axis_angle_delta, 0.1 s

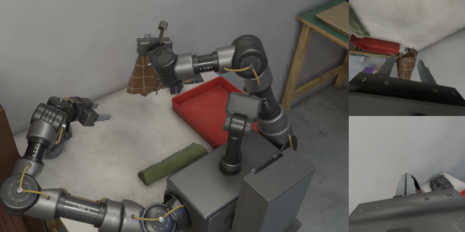R 575 -76 370, 89 -38 -25, -41 -91 -8, 2. L 532 160 175, 16 -81 -56, 99 13 10, 59. Base. Camera -474 658 1212, 56 -46 -69, -61 -79 3

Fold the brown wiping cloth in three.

right position: 0.3 0.0 0.1; rotation: -0.84 -0.35 0.42 5.8; gripper: 0.1
left position: 0.0 0.0 0.0
base: 0.0 0.0 0.0
